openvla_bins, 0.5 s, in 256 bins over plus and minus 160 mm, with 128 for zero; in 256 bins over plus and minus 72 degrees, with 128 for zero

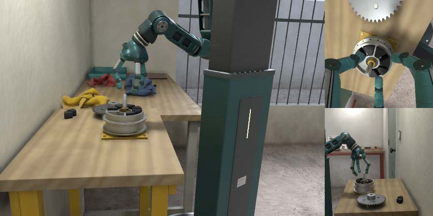R -112 -75 983, -14 97 22, 98 16 -10, 60, tips 0 -41 153, 31 18 153, -34 19 153. Base. Camera 346, 3 -96 -27

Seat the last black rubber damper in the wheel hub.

38 101 139 121 117 169 98 128 129 128 128 128 128 128 128 128 128 128 128
